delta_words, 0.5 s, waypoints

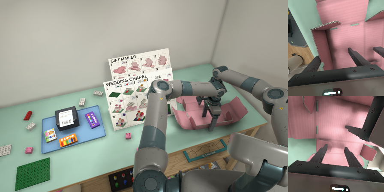R 395 953 911, -12 99 5, -98 -12 -16, 72. L 378 969 759, 1 100 -5, -14 6 99, 103. Base. Camera 987, -1 70 72, 100 1 0

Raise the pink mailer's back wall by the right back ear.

R right 60 up 33 away 11 tipnear 2 tipright 4 L down 10 near 1 tipnear 2 open 1 B500500500
